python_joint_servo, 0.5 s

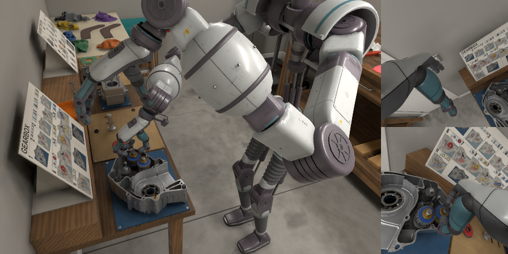R joints 56 26 -68 101 21 -81 65, 677 13 104, 0 0 -100, 100 1 0, 24, tips 24 27 133, 25 89 135, 8 54 93. L joints 75 46 -36 101 54 -100 33, 730 302 521, 0 0 -100, -100 0 0, 119, tips 22 14 152, 30 -130 154, 6 -130 154. Torso joints 568. Base. Camera 773 870 895, -29 -74 -61, -94 35 3
right.servo_j([0.970, 0.461, -1.179, 1.759, 0.366, -1.410, 1.130])
right.gripper.move(0.024)
right.move_thumb(0.024, 0.027, 0.133)
right.move_index(0.025, 0.089, 0.135)
right.move_middle(0.008, 0.054, 0.093)
left.servo_j([1.310, 0.795, -0.630, 1.754, 0.948, -1.739, 0.577])
left.gripper.move(0.119)
left.move_thumb(0.022, 0.014, 0.152)
left.move_index(0.030, -0.130, 0.154)
left.move_middle(0.006, -0.130, 0.154)
torso.move(0.568)
base.move(0.000, 0.000, 0.000)

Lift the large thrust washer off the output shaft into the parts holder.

right.servo_j([0.962, 0.460, -1.183, 1.749, 0.356, -1.396, 1.132])
right.gripper.move(0.022)
right.move_thumb(0.024, 0.029, 0.133)
right.move_index(0.025, 0.087, 0.135)
